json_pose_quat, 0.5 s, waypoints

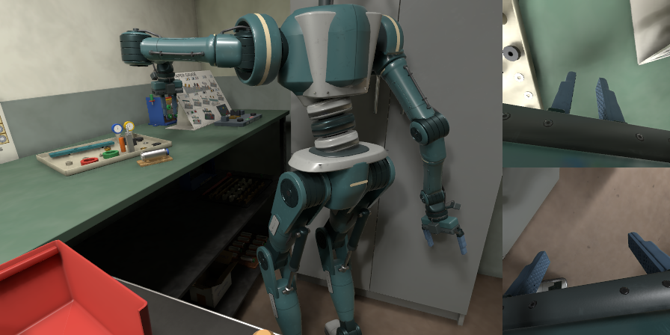R -155 -444 494, -27 -21 -94, -96 -5 29, 110. L 502 393 1007, 9 2 -100, 18 -98 0, 29. Base. Camera -726 567 1181, 87 -36 -34, -40 -91 -5
{"right": {"position": [-0.155, -0.444, 0.494], "rotation": [0.174, 0.724, -0.667, -0.029], "gripper": 0.110}, "left": {"position": [0.502, 0.393, 1.007], "rotation": [0.004, -0.995, -0.092, -0.046], "gripper": 0.029}, "base": [0.000, 0.000, 0.000]}

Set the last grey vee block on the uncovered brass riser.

{"left": {"position": [0.437, 0.548, 0.985], "rotation": [0.003, -0.946, -0.324, -0.005], "gripper": 0.030}}
